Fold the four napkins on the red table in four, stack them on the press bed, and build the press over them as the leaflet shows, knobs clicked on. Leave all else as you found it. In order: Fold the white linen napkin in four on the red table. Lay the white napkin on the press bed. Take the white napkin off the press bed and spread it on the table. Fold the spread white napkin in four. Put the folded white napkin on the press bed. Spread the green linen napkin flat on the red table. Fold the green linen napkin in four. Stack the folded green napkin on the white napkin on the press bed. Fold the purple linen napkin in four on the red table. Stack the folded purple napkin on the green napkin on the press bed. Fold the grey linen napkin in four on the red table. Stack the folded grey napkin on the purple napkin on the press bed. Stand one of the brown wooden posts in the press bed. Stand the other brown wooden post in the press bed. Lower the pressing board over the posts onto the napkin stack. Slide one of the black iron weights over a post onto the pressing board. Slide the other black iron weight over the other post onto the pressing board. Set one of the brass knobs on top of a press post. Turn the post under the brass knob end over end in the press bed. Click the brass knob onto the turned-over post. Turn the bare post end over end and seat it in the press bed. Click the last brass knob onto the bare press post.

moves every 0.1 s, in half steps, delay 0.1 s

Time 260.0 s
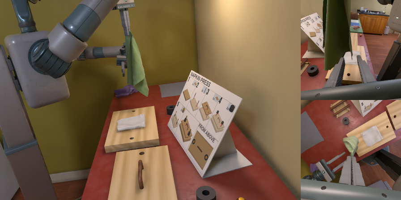C521 R469532565500600500442500419002e489465482 L458588577506536407403479486037e371558658

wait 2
L499500490
L500502483
L501506472
L503508465
L502510461
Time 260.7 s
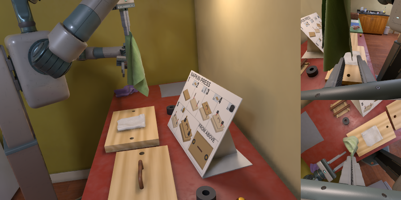C521 R469532565500600500442500419002e489465482 L458588574506536407403479486037e372559657

L503510459500500500497
L502510461
L502508463
L500506470
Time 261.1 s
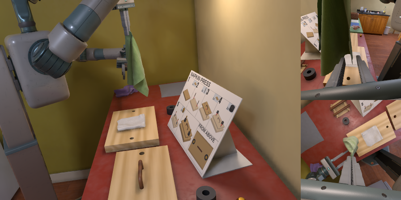C521 R469532565500600500442500419002e489465482 L458590568506536407403479486034e374561656

L500504477
hold
hold
hold
